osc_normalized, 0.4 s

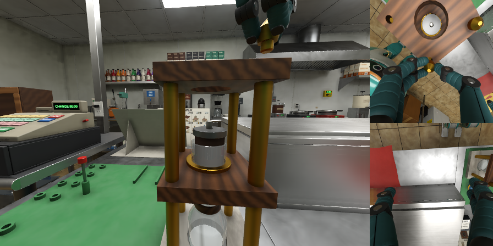R 377 -321 360, 0 0 -100, 0 100 0, 126, tips 0 -75 146, 12 74 147, -12 74 147. L 351 -70 362, 1 1 -100, 71 -71 0, 8, tips 0 12 144, 12 -13 146, -12 -13 146. Base. Head 5 7. Camera 200 8 277, 99 8 -13, 8 -100 0

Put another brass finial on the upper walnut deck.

[0.000, 0.000, 0.000, 0.000, 0.000, 0.000, -1.00, 0.000, 0.000, 0.000, 0.000, 0.000, 0.000, 0.000, 0.000, 0.000, -0.001, 0.003, -0.023, 0.000, 0.000, 0.000, 1.00, 0.000, -0.003, 0.008, 0.000, 0.000, 0.000, 0.000, 0.000, 0.000, 0.000, 0.000, 0.000, 0.000, 0.000]
